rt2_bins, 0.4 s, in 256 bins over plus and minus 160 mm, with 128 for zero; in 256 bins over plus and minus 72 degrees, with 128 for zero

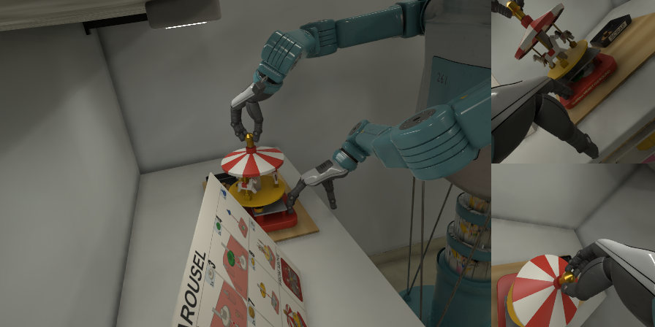R 584 -80 1042, 1 0 -100, 68 -73 1, 19, tips 14 29 124, 24 63 125, 6 63 124. L 447 -39 836, 16 1 -99, -98 -6 -16, 96, tips 15 12 123, 24 -106 124, 6 -107 125. Base. Camera 624 678 1338, -3 -90 -44, -99 9 -13

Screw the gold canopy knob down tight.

0 128 128 128 128 128 160 199 125 117 131 129 134 130 128 131 129 128 128 128 128 128 128 0 128 128 128 128 128 128 128 128 128 128 128 128
